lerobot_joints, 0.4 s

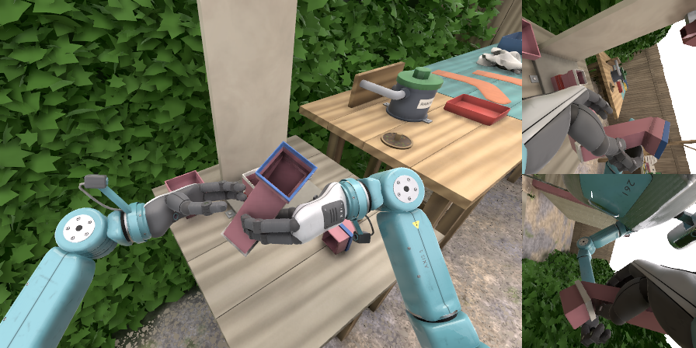R joints 27 15 8 121 -79 85 73, 474 -114 205, 61 72 -34, -61 69 39, 24, tips 15 26 124, 21 64 125, 3 66 125. L joints 52 11 -35 87 106 -58 52, 516 -82 229, -55 -78 29, -69 62 38, 53, tips 14 -13 124, 21 -82 125, 3 -81 126. Torso joints 144. Base. Head -20 40. Camera 225 -30 524, 72 -27 -64, -35 -94 0
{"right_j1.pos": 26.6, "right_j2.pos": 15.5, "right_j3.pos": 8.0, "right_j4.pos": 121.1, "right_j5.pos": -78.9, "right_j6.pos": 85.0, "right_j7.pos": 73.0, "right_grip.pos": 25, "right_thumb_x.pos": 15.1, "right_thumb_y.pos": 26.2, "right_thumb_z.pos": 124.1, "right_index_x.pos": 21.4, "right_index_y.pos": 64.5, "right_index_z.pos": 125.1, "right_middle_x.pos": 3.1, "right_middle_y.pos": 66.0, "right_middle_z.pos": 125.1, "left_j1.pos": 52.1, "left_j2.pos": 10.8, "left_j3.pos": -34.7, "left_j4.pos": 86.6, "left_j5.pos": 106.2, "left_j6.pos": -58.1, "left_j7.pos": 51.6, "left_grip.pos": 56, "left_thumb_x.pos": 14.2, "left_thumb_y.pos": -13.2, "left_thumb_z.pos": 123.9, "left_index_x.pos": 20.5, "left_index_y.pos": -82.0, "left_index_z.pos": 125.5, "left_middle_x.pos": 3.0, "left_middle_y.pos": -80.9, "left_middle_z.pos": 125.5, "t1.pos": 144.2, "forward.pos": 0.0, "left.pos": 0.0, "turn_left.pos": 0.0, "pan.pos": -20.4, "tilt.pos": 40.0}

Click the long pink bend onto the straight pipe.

{"right_j1.pos": 21.2, "right_j2.pos": 14.0, "right_j3.pos": 16.2, "right_j4.pos": 122.8, "right_j5.pos": -73.8, "right_j6.pos": 84.6, "right_j7.pos": 71.3, "right_grip.pos": 9, "right_thumb_x.pos": 23.1, "right_thumb_y.pos": 79.6, "right_thumb_z.pos": 91.1, "right_index_x.pos": 19.2, "right_index_y.pos": 30.0, "right_index_z.pos": 106.3, "right_middle_x.pos": 4.8, "right_middle_y.pos": 45.9, "right_middle_z.pos": 115.9, "left_j1.pos": 49.2, "left_j2.pos": 22.8, "left_j3.pos": -36.5, "left_j4.pos": 100.1, "left_j5.pos": 91.3, "left_j6.pos": -49.9, "left_j7.pos": 64.0, "left_grip.pos": 60, "left_thumb_x.pos": 14.8, "left_thumb_y.pos": -10.2, "left_thumb_z.pos": 125.0, "left_index_x.pos": 21.2, "left_index_y.pos": -82.5, "left_index_z.pos": 125.5, "left_middle_x.pos": 3.9, "left_middle_y.pos": -82.6, "left_middle_z.pos": 125.6, "t1.pos": 144.0, "forward.pos": 0.1, "left.pos": -0.1, "turn_left.pos": 0.0, "pan.pos": -20.5, "tilt.pos": 39.9}
